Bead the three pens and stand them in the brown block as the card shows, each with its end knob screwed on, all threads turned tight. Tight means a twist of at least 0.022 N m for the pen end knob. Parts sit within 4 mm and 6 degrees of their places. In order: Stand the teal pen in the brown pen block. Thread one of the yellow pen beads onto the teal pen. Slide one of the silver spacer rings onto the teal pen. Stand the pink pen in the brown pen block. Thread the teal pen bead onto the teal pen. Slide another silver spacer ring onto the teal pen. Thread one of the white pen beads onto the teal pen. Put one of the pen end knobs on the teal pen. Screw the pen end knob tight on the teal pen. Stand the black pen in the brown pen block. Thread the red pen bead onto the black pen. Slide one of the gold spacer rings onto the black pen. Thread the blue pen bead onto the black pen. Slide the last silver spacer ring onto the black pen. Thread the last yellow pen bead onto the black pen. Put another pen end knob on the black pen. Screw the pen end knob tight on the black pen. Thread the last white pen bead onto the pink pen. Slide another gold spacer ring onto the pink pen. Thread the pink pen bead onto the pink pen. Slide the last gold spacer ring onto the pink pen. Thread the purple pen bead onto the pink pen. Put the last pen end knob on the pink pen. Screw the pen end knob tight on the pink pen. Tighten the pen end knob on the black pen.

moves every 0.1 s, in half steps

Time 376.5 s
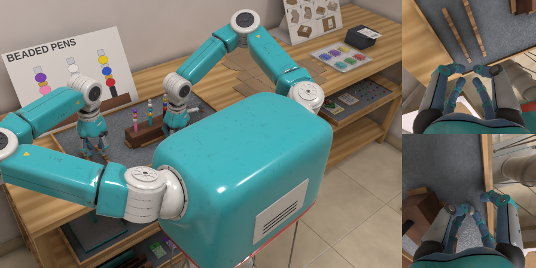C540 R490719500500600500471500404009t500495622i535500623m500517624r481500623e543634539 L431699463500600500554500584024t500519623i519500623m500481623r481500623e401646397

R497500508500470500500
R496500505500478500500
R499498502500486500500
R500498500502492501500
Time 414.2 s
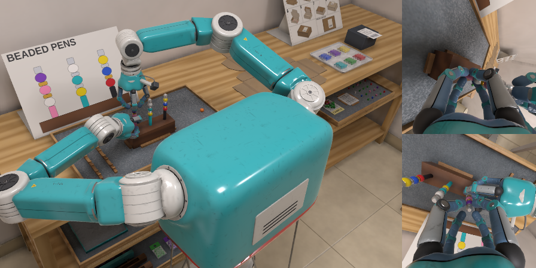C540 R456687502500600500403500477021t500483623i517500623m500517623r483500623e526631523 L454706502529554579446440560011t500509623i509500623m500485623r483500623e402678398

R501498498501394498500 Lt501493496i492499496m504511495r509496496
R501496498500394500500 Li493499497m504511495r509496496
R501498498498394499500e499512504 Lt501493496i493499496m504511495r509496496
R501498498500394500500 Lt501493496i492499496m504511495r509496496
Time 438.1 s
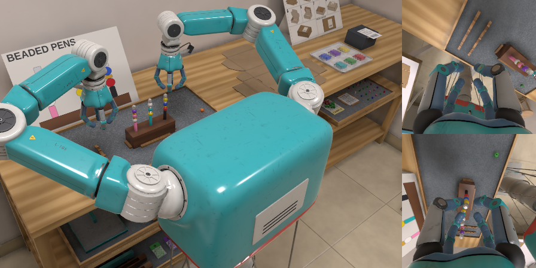C540 R486678522500600501500501400030t500478623i521500623m500521623r478500624e553632543 L437677468500600500458500591029t500521623i521500623m500479623r478500623e405635405

R589474522498500499500e584490525
R593484523e592496524
R592492521e591500519
R587498521e589500512
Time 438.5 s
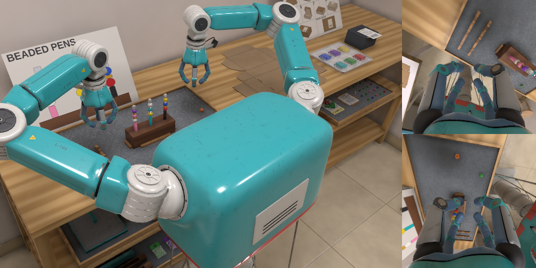C540 R506676527500600500500500400030t500478623i521500623m500521623r478500624e573630548 L437677468500600500458500591029t500521623i521500623m500479623r478500623e404635405

R571500516
R547502511
R528502506
R518500503
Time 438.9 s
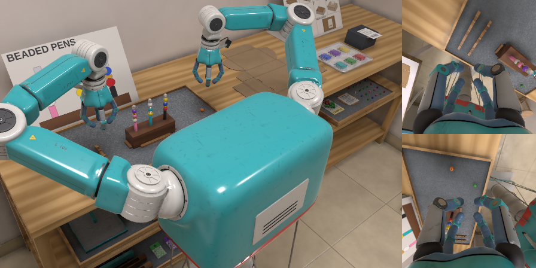C540 R515677529500600500500500400030t500478623i521500623m500521623r478500624e585630549 L437677468500600500458500591029t500521623i521500623m500479623r478500623e405635405

R510500500
hold
hold
hold
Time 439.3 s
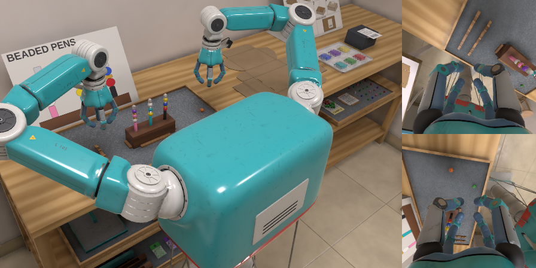C540 R516677530500600500500500400030t500478623i521500623m500521623r478500624e586631549 L437677468500600500458500591029t500521623i521500623m500479623r478500623e405635405

hold
hold
hold
hold
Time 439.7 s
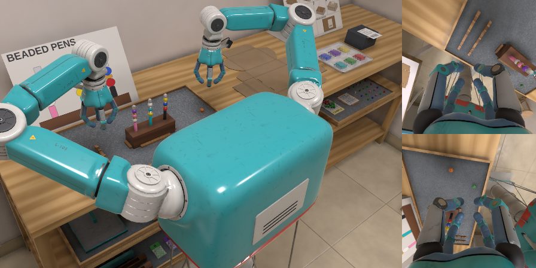C540 R516677530501600500500500400030t500478623i521500623m500521623r478500624e586631549 L437677468500600500458500591029t500521623i521500623m500479623r478500623e405635405

done
